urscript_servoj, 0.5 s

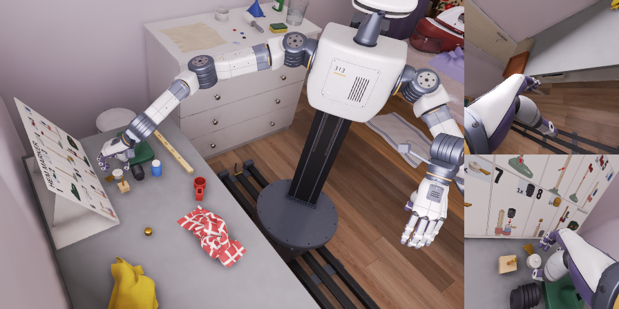R joints 62 57 -64 52 -138 68 -107, 610 -654 44, 0 0 -100, 34 -94 0, 49, tips 15 15 125, 24 79 125, 6 79 125, -10 40 66, -22 39 60. L joints 54 42 -29 112 46 -102 37, 570 256 244, 0 0 -100, -100 0 0, 96, tips 15 12 123, 21 -106 124, 4 -106 125, -13 -107 122, -28 -104 102. Torso joints 694. Base. Camera 1274 -51 991, -68 -20 -70, -37 92 10
servoj([1.0742, 0.9965, -1.1192, 0.9145, -2.4164, 1.1815, -1.8708]) # right
rq_move(125) # right
set_thumb([0.015, 0.015, 0.125]) # right
set_index([0.024, 0.079, 0.125]) # right
set_middle([0.006, 0.079, 0.125]) # right
set_ring([-0.010, 0.040, 0.066]) # right
set_little([-0.022, 0.039, 0.060]) # right
servoj([0.9429, 0.7399, -0.5036, 1.9512, 0.8074, -1.7837, 0.6372]) # left
rq_move(0) # left
set_thumb([0.015, 0.012, 0.123]) # left
set_index([0.021, -0.106, 0.124]) # left
set_middle([0.004, -0.106, 0.125]) # left
set_ring([-0.013, -0.107, 0.122]) # left
set_little([-0.028, -0.104, 0.102]) # left
set_torso([0.694])
set_base([0.000, 0.000, 0.0000])

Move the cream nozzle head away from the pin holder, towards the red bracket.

servoj([1.0396, 0.9693, -1.1294, 0.8658, -2.4189, 1.1217, -1.8626]) # right
rq_move(160) # right
set_thumb([0.015, 0.023, 0.125]) # right
set_index([0.024, 0.072, 0.125]) # right
set_middle([0.006, 0.072, 0.125]) # right
set_ring([-0.010, 0.040, 0.067]) # right
set_little([-0.021, 0.039, 0.060]) # right
set_base([0.000, 0.000, -0.0001])
